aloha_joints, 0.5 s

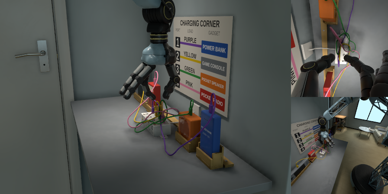R joints -24 63 25 74 -29 49 -149, 704 499 133, 0 0 -100, -91 -42 0, 26, tips 0 -25 176, 30 124 157, 0 24 178, -30 124 157. Torso joints 634. Camera 773 -483 393, -11 96 -27, 99 11 -2
[-0.417, 1.104, 0.428, 1.287, -0.512, 0.862, -2.608, 0.17, 0.000, -0.025, 0.176, 0.030, 0.124, 0.157, 0.000, 0.024, 0.178, -0.030, 0.124, 0.157, 0.634]

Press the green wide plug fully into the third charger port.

[-0.432, 1.173, 0.411, 1.261, -0.533, 0.816, -2.595, 0.09, 0.000, -0.019, 0.175, 0.030, 0.122, 0.159, 0.000, 0.014, 0.176, -0.030, 0.122, 0.159, 0.634]
